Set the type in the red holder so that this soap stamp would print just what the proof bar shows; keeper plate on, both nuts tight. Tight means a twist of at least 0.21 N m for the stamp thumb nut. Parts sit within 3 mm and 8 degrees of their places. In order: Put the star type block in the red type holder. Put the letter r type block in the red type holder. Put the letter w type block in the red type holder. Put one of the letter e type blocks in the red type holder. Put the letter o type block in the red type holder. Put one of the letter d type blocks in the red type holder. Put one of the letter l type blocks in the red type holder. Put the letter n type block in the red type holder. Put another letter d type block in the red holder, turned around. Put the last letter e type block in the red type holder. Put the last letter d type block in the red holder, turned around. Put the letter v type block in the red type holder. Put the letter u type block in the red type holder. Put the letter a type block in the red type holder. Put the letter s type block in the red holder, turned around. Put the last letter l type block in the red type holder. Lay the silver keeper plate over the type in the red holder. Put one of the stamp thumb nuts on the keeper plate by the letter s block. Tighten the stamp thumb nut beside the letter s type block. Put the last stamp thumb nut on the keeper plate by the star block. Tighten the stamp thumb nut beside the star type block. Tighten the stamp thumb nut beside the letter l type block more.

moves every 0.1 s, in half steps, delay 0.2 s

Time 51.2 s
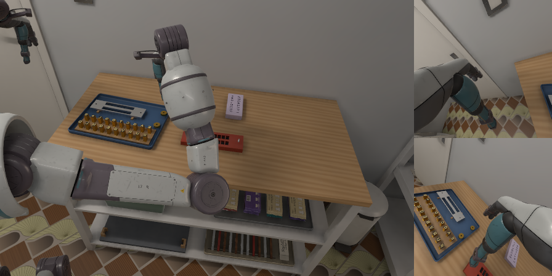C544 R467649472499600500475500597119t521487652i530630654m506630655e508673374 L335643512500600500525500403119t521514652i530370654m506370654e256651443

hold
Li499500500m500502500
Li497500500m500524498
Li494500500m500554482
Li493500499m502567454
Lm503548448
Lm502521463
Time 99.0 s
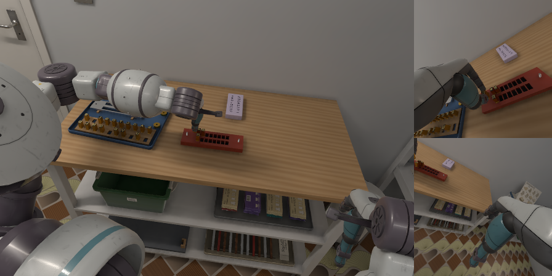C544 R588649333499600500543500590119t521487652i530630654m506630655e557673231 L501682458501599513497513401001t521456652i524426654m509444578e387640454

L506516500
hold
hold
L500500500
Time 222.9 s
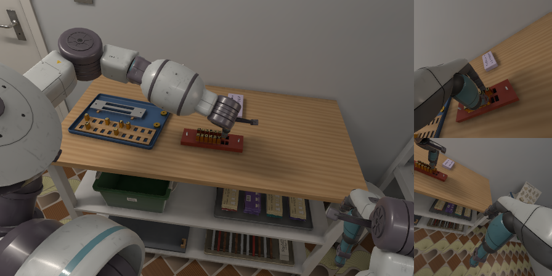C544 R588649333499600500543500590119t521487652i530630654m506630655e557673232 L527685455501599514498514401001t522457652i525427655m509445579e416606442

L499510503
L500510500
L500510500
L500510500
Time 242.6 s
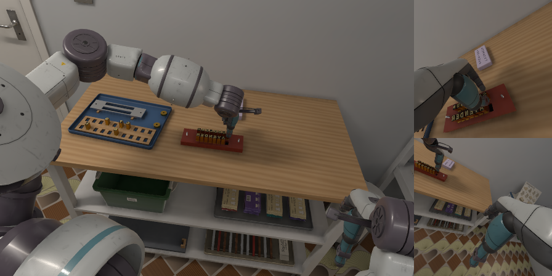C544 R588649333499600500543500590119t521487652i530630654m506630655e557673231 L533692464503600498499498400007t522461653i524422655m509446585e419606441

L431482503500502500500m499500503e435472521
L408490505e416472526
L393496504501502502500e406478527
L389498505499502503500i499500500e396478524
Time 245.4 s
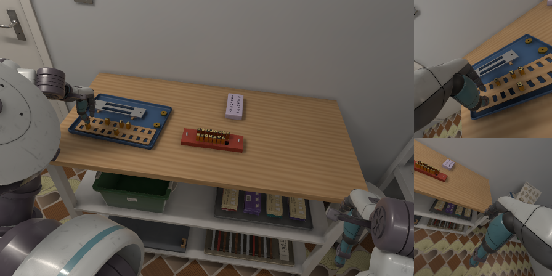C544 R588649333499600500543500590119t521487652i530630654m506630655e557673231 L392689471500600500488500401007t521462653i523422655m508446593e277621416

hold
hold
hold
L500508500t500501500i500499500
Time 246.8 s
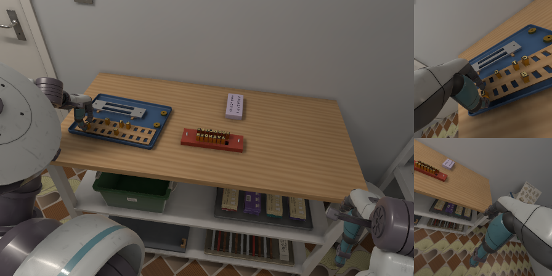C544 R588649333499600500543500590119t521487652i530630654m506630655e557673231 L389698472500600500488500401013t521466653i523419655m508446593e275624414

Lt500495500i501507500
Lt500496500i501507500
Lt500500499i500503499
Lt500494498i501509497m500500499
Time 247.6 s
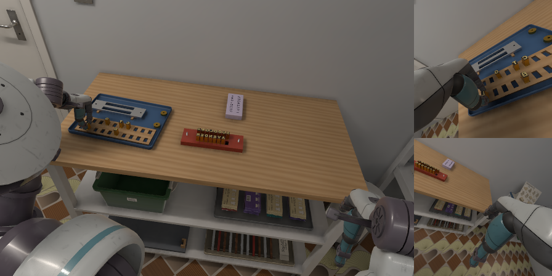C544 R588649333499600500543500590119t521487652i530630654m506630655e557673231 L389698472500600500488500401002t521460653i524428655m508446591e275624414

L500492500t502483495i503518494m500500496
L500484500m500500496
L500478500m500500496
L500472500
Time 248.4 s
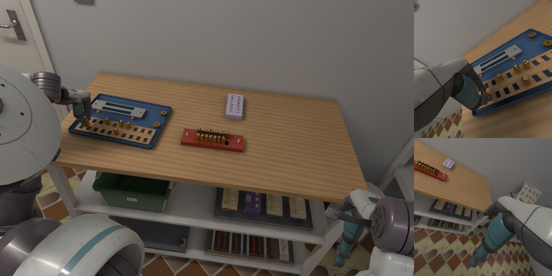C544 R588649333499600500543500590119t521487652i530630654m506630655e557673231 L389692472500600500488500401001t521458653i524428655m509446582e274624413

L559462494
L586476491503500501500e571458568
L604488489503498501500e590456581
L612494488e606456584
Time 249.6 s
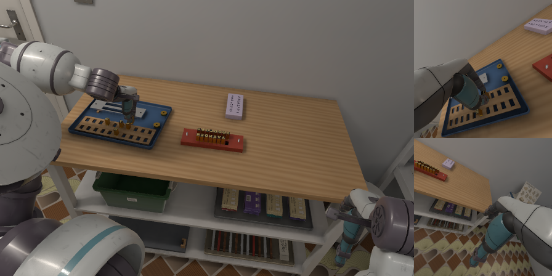C544 R588649333499600500543500590119t521487652i530630654m506630655e557673232 L440681466501600504491504400002t521458653i524428655m509444578e323607445

L612500486504498499500e627494523
L612500486506498498500e624492516
L612498486506498498500e626494509
L612502486504498499500e624498503
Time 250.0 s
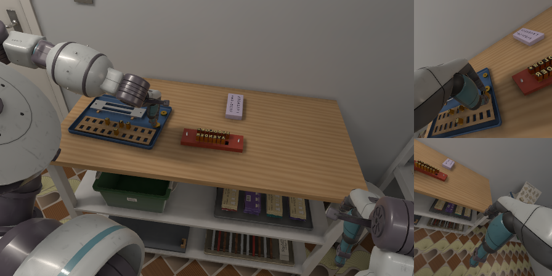C544 R588649333499600500543500590119t521487652i530630654m506630655e557673231 L463681463501600507493507400002t521458653i524428655m509444578e348604452

L614498487504498499500
L612500488504498499500
L612500486504498499500e614504487
L612498486506498498500e616502480
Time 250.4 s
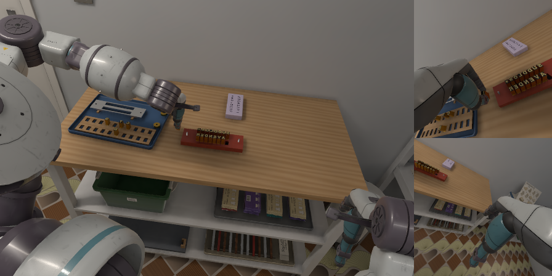C544 R588649333499600500543500590119t521487652i530630654m506630655e557673231 L486681460501600509495509401002t521458653i524428655m509444578e373604453

L612498486e610504476
L610502487504498499500e603512474
L602504489e602516470
L590506491504498499500e583510471
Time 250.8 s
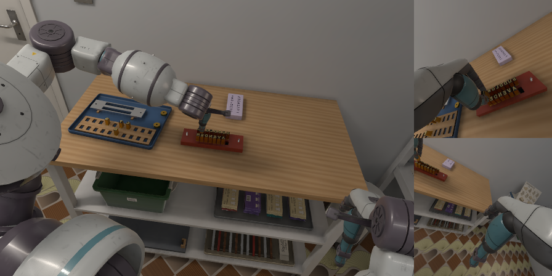C544 R588649333500600500543500590119t521487652i530630654m506630655e557673232 L509681457501599512496512401002t521458653i524428655m509444578e397605449

L573512491t503483495
L551516495
L527516499
L509516501
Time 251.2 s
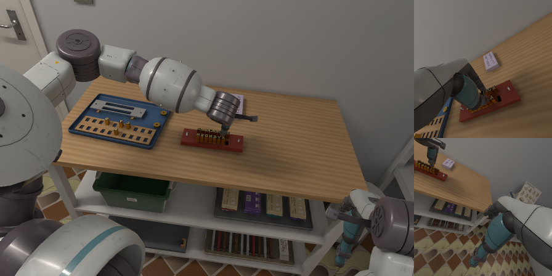C544 R588649333499600500543500590119t521487652i530630654m506630655e557673232 L528683455501599513498513401002t521458653i524428655m509444578e415608443

hold
hold
hold
L500502500501500497500
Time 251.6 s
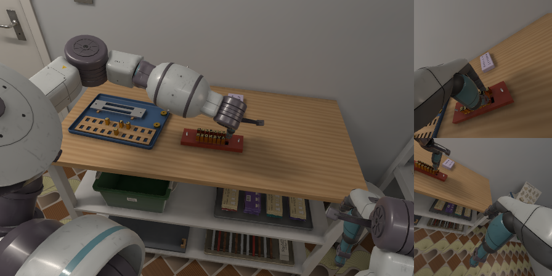C544 R588649333499600500543500590119t521487652i530630654m506630655e557673232 L532685455501599514498514401002t521458653i524428655m509444578e419610442

L499506503505498496500
L497510503
L499510503
L500510500
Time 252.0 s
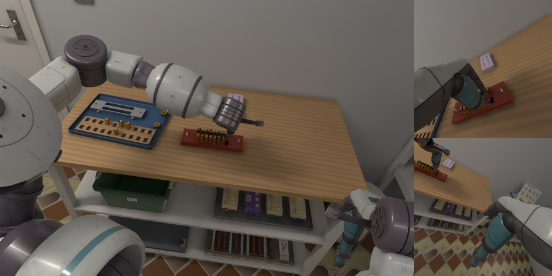C544 R588649333499600500543500590119t521487652i530630654m506630655e557673232 L532686455503599515498515401002t521458653i524428655m509444578e419611442

L500510500
L500510500
L500510500
L500512500
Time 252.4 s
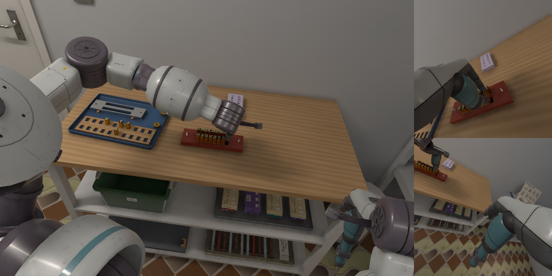C544 R588649333499600500543500590119t521487652i530630654m506630655e557673232 L532688455503599516499516401002t521458653i524428655m509444578e419612442

L500512500e506502498
L500510500e504500499
L500508500e502502499
L500512500e502504499
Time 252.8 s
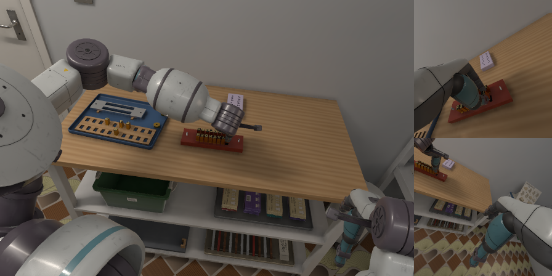C544 R588649333499600500543500590119t521487652i530630654m506630655e557673232 L532691455503599516499516401002t521458653i524428655m509444578e419613442

L501508502e502504499
L497514499e503510501
L500510500e502506499
L500510500
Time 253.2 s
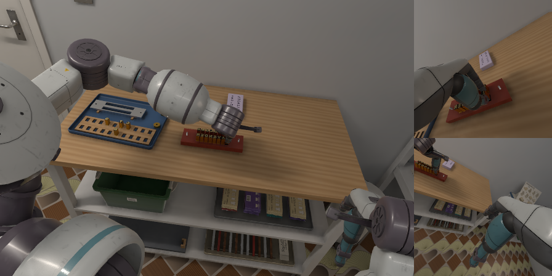C544 R588649333499600500543500590119t521487652i530630654m506630655e557673231 L532692455503599516499516401002t521458653i524428655m509444578e420614442

L500506500
L497516497
hold
hold
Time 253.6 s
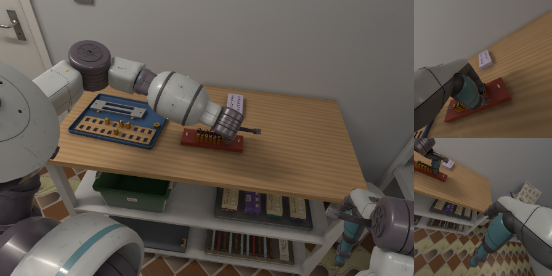C544 R588649333499600500543500590119t521487652i530630654m506630655e556672231 L531695455503599516499516401002t521458653i524428655m509444578e420615442

hold
Lt503487496i502514495
L500500500t501496499i501505499
Lt500501500i500499500
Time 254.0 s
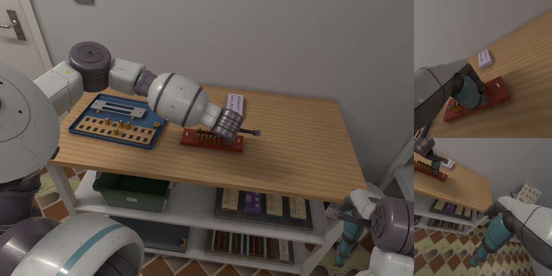C544 R588649333499600500543500590119t521487652i530630654m506630655e556672231 L532695455503599516499516401002t521458653i524428655m509444578e420615442

hold
Lt500501500
Lt500501500i500500499
Lt500503500i499498500
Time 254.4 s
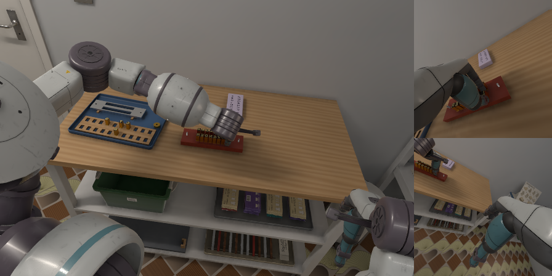C544 R588649333499600500543500590119t521487652i530630654m506630655e556672231 L532695455503599516499516401004t521460653i524426656m509444578e420615442

Lt500503500i499497500
hold
Lt501500500i499498500
L500498500t501498500i500498500
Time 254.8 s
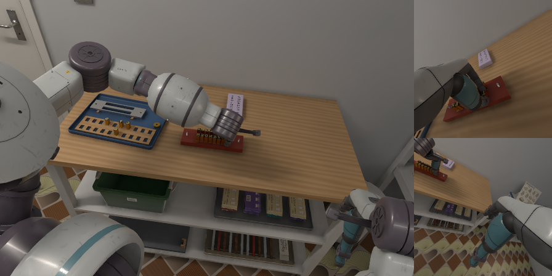C544 R588649333499600500543500590119t521487652i530630654m506630655e556672231 L532695455503599516499516401008t521462653i524424655m509444578e420615442

L500494500t500498500
L500486500
L500476500
L498470501i500501500
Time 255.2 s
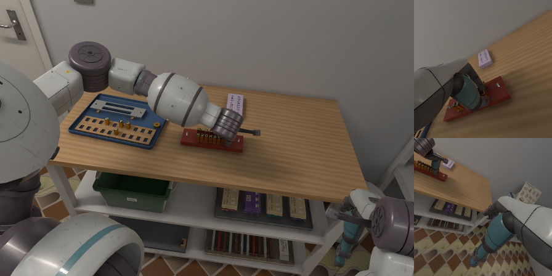C544 R588649333499600500543500590119t521487652i530630654m506630655e556672231 L532695455503599516499516401008t522462653i523422655m509444578e420615442

L487468505i500500499m500500502
L472470512m500504505e470478511
Re499500498 L447476523498502501500m500500507e445476519
L424486531m500502507e419476529
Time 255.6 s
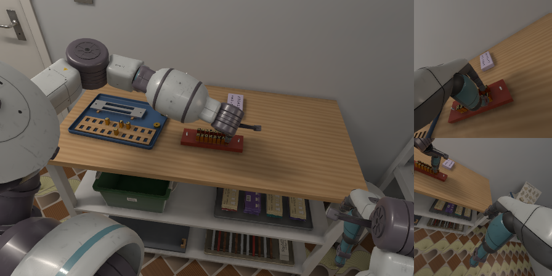C544 R588649333499600500543500590119t521487652i530630654m506630655e556672231 L531689455503599516499516401007t521461653i524422655m509444579e418613442

L403494538496504501500m500499509e402488535
L396496543496504501500e389490533
L391502545494504502500e381492529
L393498544494506500500t500501500m500499502e381492523
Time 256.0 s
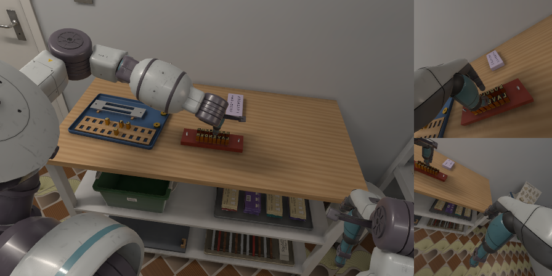C544 R588649333499600500543500590119t521487652i530630654m506630655e556672231 L517686461503599515497515401006t521461653i524422654m509447588e404608448

L392500542494506502500e379494517
L393500544494506502500e385498511
L393500544494506502500e385498505
L393500544494506502500e381500500
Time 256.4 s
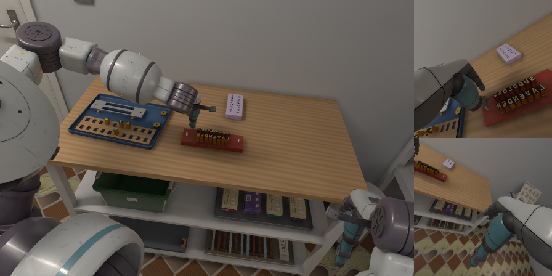C544 R588649333499600500543500590119t521487652i530630654m506630655e556673231 L495686470503599512493512401008t521462653i524422654m509445592e379607453

L393500544494506502500e379502494
L393498544494506502500e385500487
L393500544494506502500e386506483
L394502544494506502500e386512479
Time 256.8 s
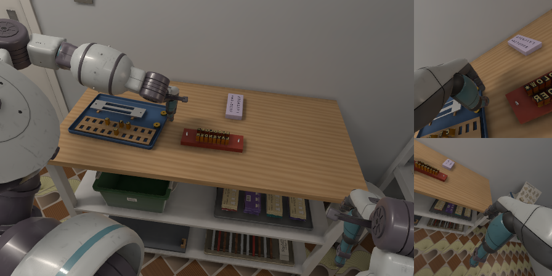C544 R588649333499600500543500590119t521487652i530630654m506630655e556672231 L473686479502600508488508401008t521462653i524422654m509445593e355607453

L393500546496506499500e388508472
L393500544496506501500e393508468
L392498542496504501500e401512465
L394500544494504502500e406514463
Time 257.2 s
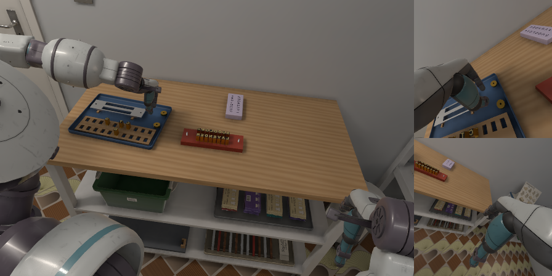C544 R588649333499600500543500590119t521487652i530630654m506630655e556672231 L451686488502600505484505401008t521462653i524422654m509445593e332609449

L394504544496504501500e409514460
L398508542496504501500e420514460
L413514535e432514464
L432518528498502501500
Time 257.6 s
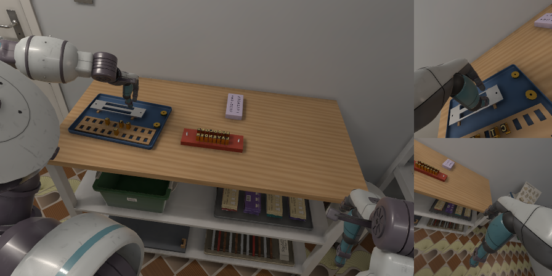C544 R588649333499600500543500590119t521487652i530630654m506630655e556672231 L429686497500600502480502402008t521462653i524422654m509445593e312611442

L458518519
L476522511
hold
hold
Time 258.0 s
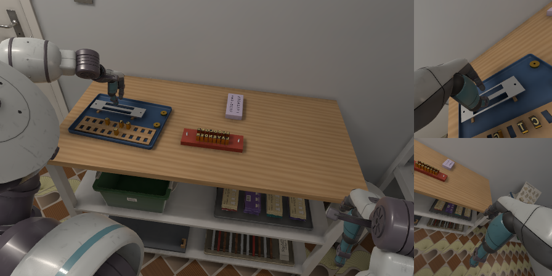C544 R588649333499600500543500590119t521487652i530630654m506630655e556672231 L414689503500600500479500402008t521462653i524422654m509445593e301614436

L500500500
hold
Lt500503500i499497500
L500504500t500506500i499494500
L500510500t500510500i499491500
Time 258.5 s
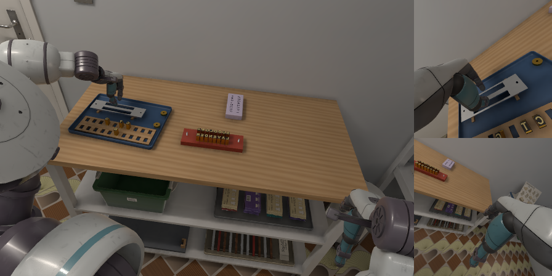C544 R588649333499600500543500590119t521487652i530630654m506630655e556672231 L413691504500600500479500402008t521462653i524422654m509445593e301615436

L500512500t500511500i499489500
L498512501t500511500i499489500
L498512501t500511500i499489500
L497512499t500512500i499489500
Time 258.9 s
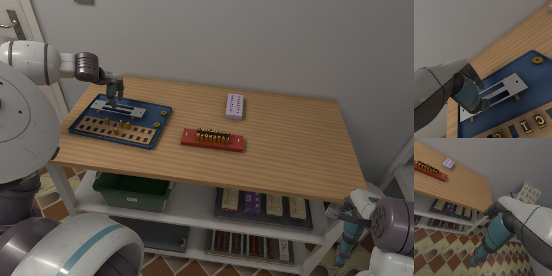C544 R588649333499600500543500590119t521487652i530630654m506630655e556672231 L413693504500600500479500402022t521471653i522413654m509445593e301616436

L500512500t500512500i499489500
L500510500i500492500
L500512500i500496500
L500512500
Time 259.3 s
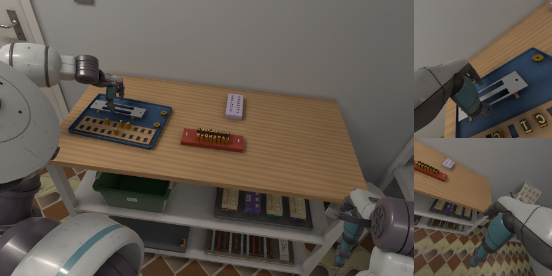C544 R588649333499600500543500590119t521487652i530630654m506630655e556672231 L413695504500600500479500402043t521485653i521399655m509445593e301617436

L500512500
L500512500e502496499
L500512500
L500510500
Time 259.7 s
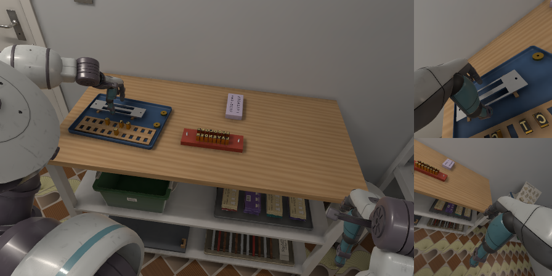C544 R588649333499600500543500590119t521487652i530630654m506630655e556672231 L413697504500600500479500402049t521490653i521395655m509445593e301618436

L500512500
L500512500
L500512500
L500510500
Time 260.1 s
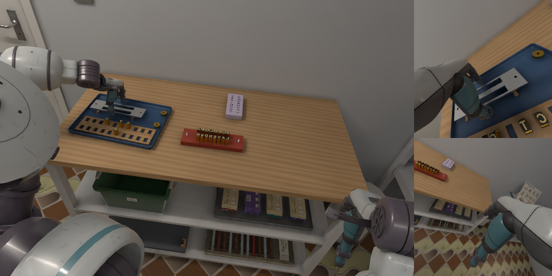C544 R588649333499600500543500590119t521487652i530630654m506630655e556672231 L413700504500600500479500402049t521490653i521395655m509445593e301618436

L500506500
hold
hold
Lt500497500i500502500
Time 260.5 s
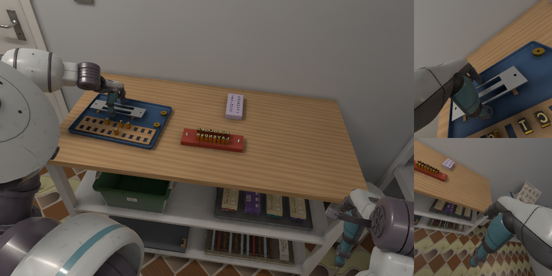C544 R588649333499600500543500590119t521487652i530630654m506630655e556672231 L413702504500600500479500402049t521490653i521395655m509445593e301619437

Lt500493500i500505500
Li500505500
Lt500495500i500505500
Lt500496500i500505500
Lt500496500i500505500
Li500501500
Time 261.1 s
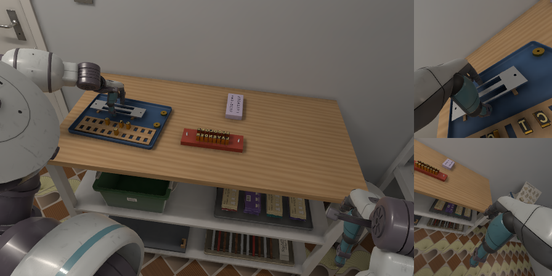C544 R588649333499600500543500590119t521487652i530630654m506630655e556672231 L413702504500600500479500402040t521483653i521400655m509445593e301619437

Lt500496500i500499500
Lt501493499i501508499m500501499
Lt501485498i502518498m500501496
Lt502478496i504525496
Li503524496m500500496
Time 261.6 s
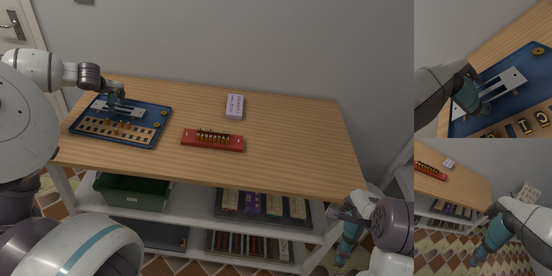C544 R588649333499600500543500590119t521487652i530630654m506630655e556672231 L413702504500600500479500402034t521479653i521403654m509446592e301619437

Lt501476496i503524496m500500496
Lm500500496
Lm500500496
hold
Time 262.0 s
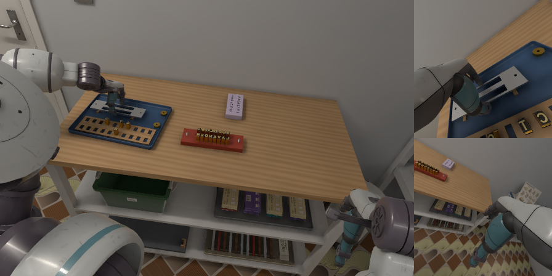C544 R588649333499600500543500590119t521487652i530630654m506630655e556672231 L413702504500600500479500402033t521479653i521405654m509446587e301619437

L500496500t502476496m500500496
L500492500
L500484500m500500497
L500478500m500499498
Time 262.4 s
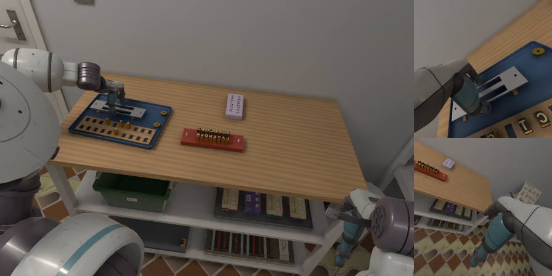C544 R588649333499600500543500590119t521487652i530630654m506630655e556672231 L413702504500600500479500402033t521479653i521405655m509446582e301619437

L500470500
L500464500
L502458499e499480496
L505458496
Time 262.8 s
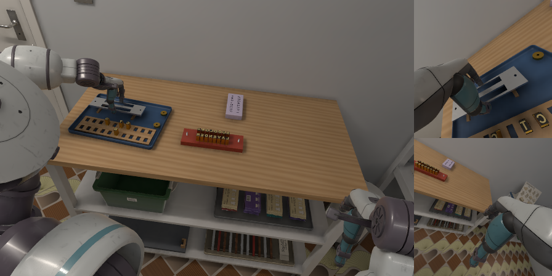C544 R588649333499600500543500590119t521487652i530630654m506630655e556672231 L413697504500600500479500402033t521479653i521405655m509445580e301618436

L526458489
L548464481
L575474472498498501500e557478531
L590484466e570480537
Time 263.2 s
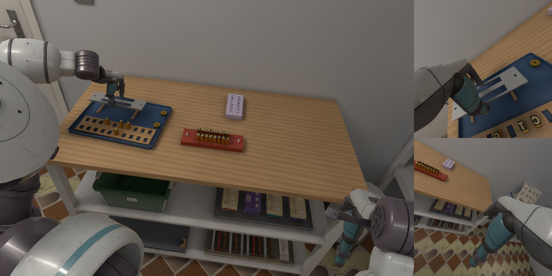C544 R588649333499600500543500590119t521487652i530630654m506630655e556672231 L416689502500600500479500402034t521479653i521405655m509445580e301614436

L595494462500498500500e577478537
L593496463500498500500
L592500461500498500500
L593498463500498500500e590490532
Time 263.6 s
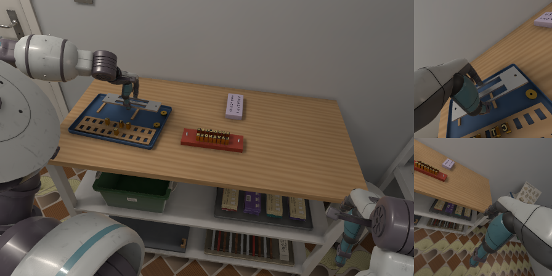C544 R588649333499600500543500590119t521487652i530630654m506630655e556672231 L434686495500600500480500402034t521479653i521405655m509445580e314610442

L596498464500496500500e593484529
L596498464e596486526
L595498462500498500500e595490522
L592500461500498500500e591498519
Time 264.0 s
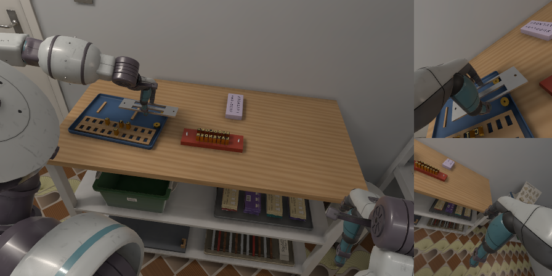C544 R588649333499600500543500590119t521487652i530630654m506630655e556672231 L453686488500600500483500401034t521479653i521405655m509445580e332608449

L591498464502496499500e596496515
L593498463e595496511
L596496464502498499500e602494506
L593502463500498500500e599500503
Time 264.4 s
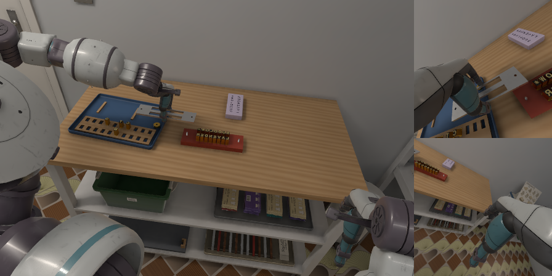C544 R588649333499600500543500590119t521487652i530630654m506630655e556672231 L472686480500600500485500401034t521479653i521405655m509445580e351607453

L593498463500498500500e599498499
L593498463500498500500e598500495
L595496462e597502491
L593502463500498500500e595504488
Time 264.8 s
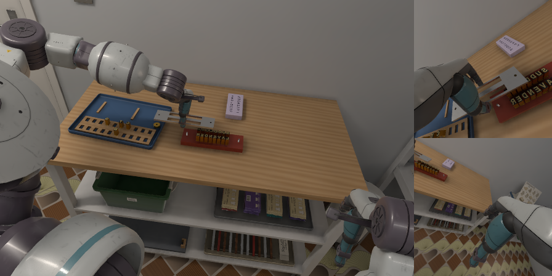C544 R588649333499600500543500590119t521487652i530630654m506630655e556672231 L491686472500600500486500401034t521479653i521405655m509445580e371606453

L585504466e588506486
L577506471502498499500e578508485
L560510477e563512486
L546516481e549514489
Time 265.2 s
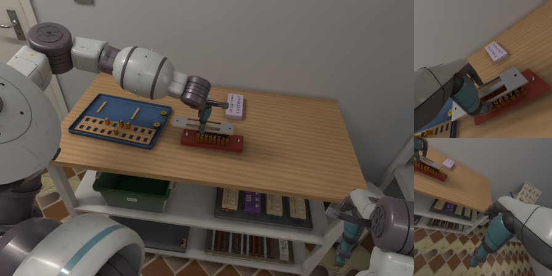C544 R588649333499600500543500590119t521487652i530630654m506630655e557672231 L509687465500600500488500401034t521479653i521405655m509445580e391607451

L528518488e532512493
L514516493
L504510499
hold
